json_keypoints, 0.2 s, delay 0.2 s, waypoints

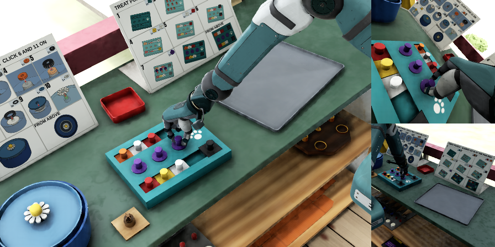R 583 331 873, -2 7 -100, 90 43 1, 8, tips 15 29 125, 16 61 126, 6 44 70. Camera -222 764 1785, 63 -36 -68, -57 -82 -9
{"arm": {"points": [585.8, 323.5, 992.6, 570.3, 325.4, 872.8, 595.9, 337.5, 873.0], "thumb": [15.2, 29.2, 124.8], "index": [15.9, 61.2, 125.9], "middle": [6.5, 43.9, 69.9]}}

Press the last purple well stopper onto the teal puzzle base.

{"arm": {"points": [586.1, 323.7, 991.9, 566.5, 323.6, 872.0, 599.8, 339.4, 872.3], "thumb": [15.2, 24.8, 124.7], "index": [14.9, 70.2, 125.9], "middle": [6.5, 43.9, 73.4]}}
